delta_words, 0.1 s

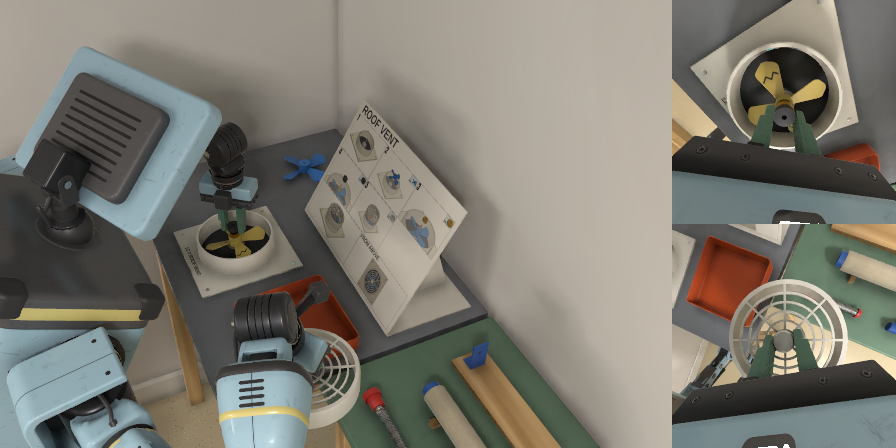R -56 934 755, 21 90 38, 87 1 -49, 27. L -227 1045 1214, 0 100 -1, 97 0 -25, 27. Base. Camera 1118, 0 65 76, 100 1 0

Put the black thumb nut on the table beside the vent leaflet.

R left 1 close 11 L left 1 up 4 away 2 ccw 26 close 12 B500500500
